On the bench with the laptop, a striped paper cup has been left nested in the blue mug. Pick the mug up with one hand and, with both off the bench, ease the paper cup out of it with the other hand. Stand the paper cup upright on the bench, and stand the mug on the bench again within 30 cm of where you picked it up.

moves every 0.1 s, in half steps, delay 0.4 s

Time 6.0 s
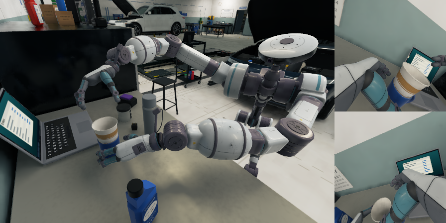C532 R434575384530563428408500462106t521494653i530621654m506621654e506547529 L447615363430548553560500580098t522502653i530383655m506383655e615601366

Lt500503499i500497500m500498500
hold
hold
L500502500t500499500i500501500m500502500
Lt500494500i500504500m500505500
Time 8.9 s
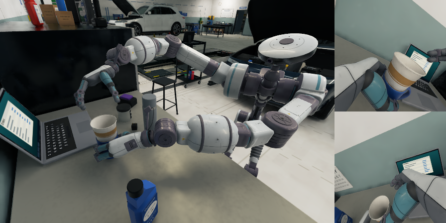C532 R434575384530563428408500462106t521494653i530621654m506621654e506547529 L441613367430548552560500580070t521488653i530400654m506396655e609596373

hold
hold
R505504495500496500500t500501500i500497500m500498500 L503498505496500497500
R510508488500488500500t500504500i500495500m500495500 L506498511491500492500
R514514480500480500500 L509498518488500488500
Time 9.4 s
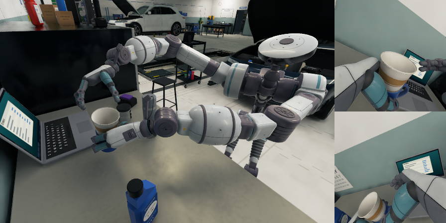C532 R434575384530563428408500462106t521494653i530621654m506621654e506547529 L441604367430548552560500580066t521486653i530402654m506397655e609592374

R515516474500472500500t500502500i500499500m500499500 L511498520485500483500
R518518469500466500500t500505501i500496501m500498500 L509498520485500483500
R522520465500466500500t499500500i500500501m500499500 L507498516488500488500
R529522464498476500500t500502500i500498500 L507498507493500493500
R531522465t500506500i500496500m500498500 L504498501
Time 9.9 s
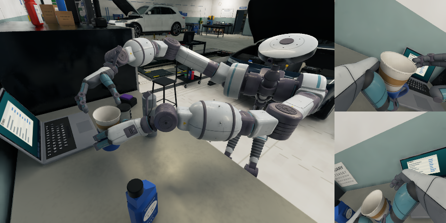C532 R437578380539563433414500450098t522498654i530617654m506617654e503553525 L443605370434558548560502580066t521486653i530402654m506397655e610587374

R525518472t500512501i500491500m500496500 L502496500
R517512483t500498499i500503499m500501500
R510506492
Rt500492499i500507500
R500500500t500497500
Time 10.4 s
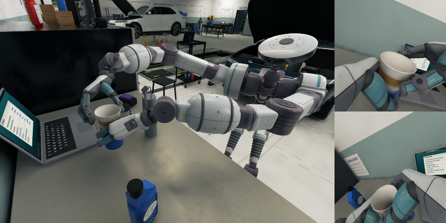C532 R444584372550563441423500436087t522505654i530611655m506615654e500558517 L444605372438564545560502580066t521486653i530402654m506397655e609584375

hold
Rt500502500i500498500m500498500
Rt500504500i500497500m500495500
Rt500504500i500497500
Rt500504500i500496500m500495500
Rt500504500m500495500
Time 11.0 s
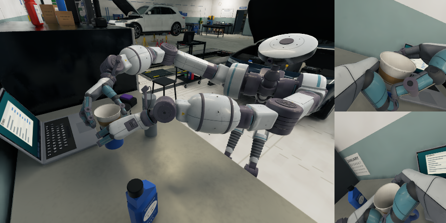C532 R445585371550563440423500436096t521500653i530616655m506616654e500558516 L444605372438564545560502580066t521486653i530402654m506397655e609584375

Rt500504500i500496500m500495500
Rt500504500i500496500m500495500
Rt500504500m500495500
Rt500504500i500496500m500495500
Rt500499500i500496500m499500500
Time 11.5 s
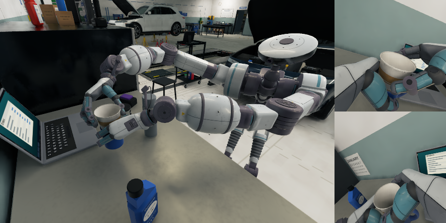C532 R445585371550563440423500436083t522506653i530611655m506608654e500558516 L444605372438564545560502580066t521486653i530402654m506397655e609584375

Rt499500500i500501500m499500500
Rt500504500i501500500m500499500
hold
R502494500i500499500
R502486500i499498500m500497500
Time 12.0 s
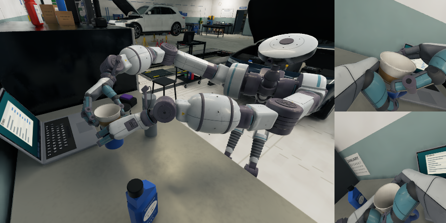C532 R445585371550563440423500436078t521507653i530607655m505605655e500558516 L444605372438564545560502580066t521486653i530402654m506397655e609584375

R500476500
R500468500
R502458498t500504500i500498500
R502452498
R502448498
